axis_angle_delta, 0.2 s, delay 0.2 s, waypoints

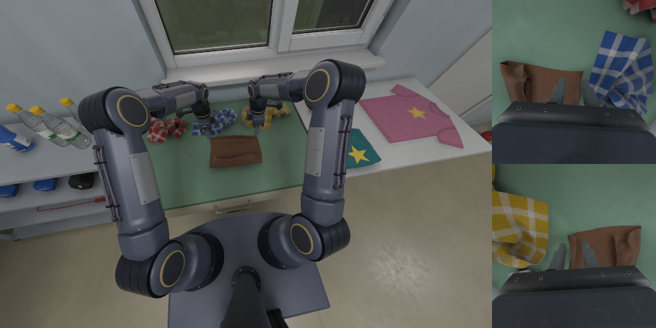R 561 -156 825, 0 0 -100, -100 9 0, 30. L 577 73 825, 0 0 -100, 100 0 0, 30. Base. Head -10 60. Camera 39 -12 1432, 49 -9 -87, -18 -98 0

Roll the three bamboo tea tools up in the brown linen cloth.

right position: 0.6 0.6 -2.0; rotation: 0.19 0.97 -0.13 0.5
left position: 0.8 -0.6 -2.2; rotation: 0.17 0.99 0.04 0.4
base: 0.0 0.0 0.0
